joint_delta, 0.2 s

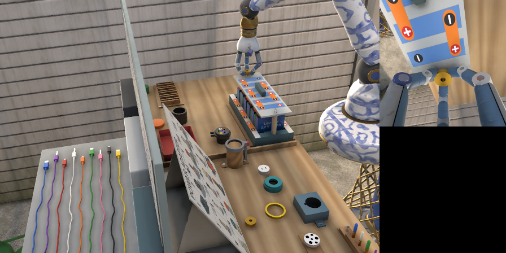R joints 26 23 -18 99 8 59 -4, 411 -294 149, 0 0 -100, 73 -69 0, 23, tips 0 -19 146, 18 9 146, -16 11 146. Torso joints 532. Base. Camera 858 1106 838, -12 -83 -54, -98 17 -5

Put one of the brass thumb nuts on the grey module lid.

R459507444501524503749485t500511495i483493492m513490493 B500500500
